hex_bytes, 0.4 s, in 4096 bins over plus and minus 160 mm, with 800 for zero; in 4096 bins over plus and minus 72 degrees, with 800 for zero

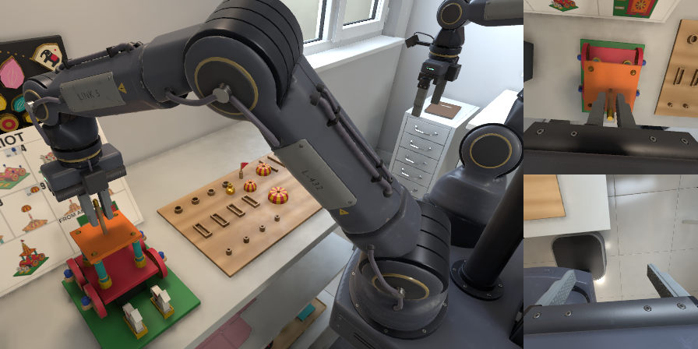R 443 338 829, 0 100 0, 71 0 71, 110. L -279 408 453, 0 100 0, 71 0 70, 16. Base. Camera 600, 1 57 82, 100 -3 0

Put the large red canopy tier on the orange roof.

8008008008008008000007F186F4DE8008008007DB800800800
